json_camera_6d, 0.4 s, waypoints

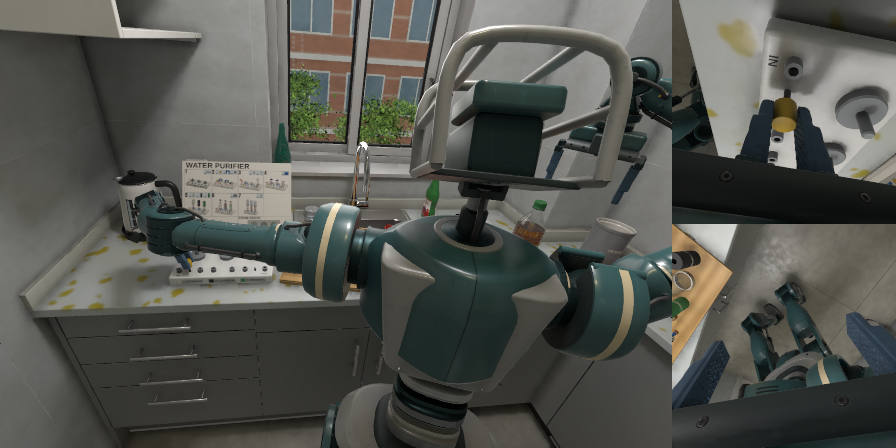R 505 -75 653, -7 86 50, 74 38 -55, 110. L -453 117 968, 25 82 51, -6 -51 86, 20. Base. Camera 686, 7 -86 -50
{"right": {"position": [0.505, -0.075, 0.653], "rotation": [0.665, -0.335, 0.667, 0.744, 0.381, -0.550], "gripper": 0.110}, "left": {"position": [-0.453, 0.117, 0.968], "rotation": [-0.966, 0.245, 0.075, -0.062, -0.510, 0.858], "gripper": 0.020}, "base": [0.000, 0.000, 0.000]}

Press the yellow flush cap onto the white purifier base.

{"right": {"position": [0.505, -0.075, 0.652], "rotation": [0.665, -0.335, 0.668, 0.744, 0.381, -0.550], "gripper": 0.110}, "left": {"position": [-0.453, 0.122, 0.973], "rotation": [-0.967, 0.245, 0.074, -0.063, -0.509, 0.858], "gripper": 0.000}, "base": [0.000, 0.000, 0.000]}
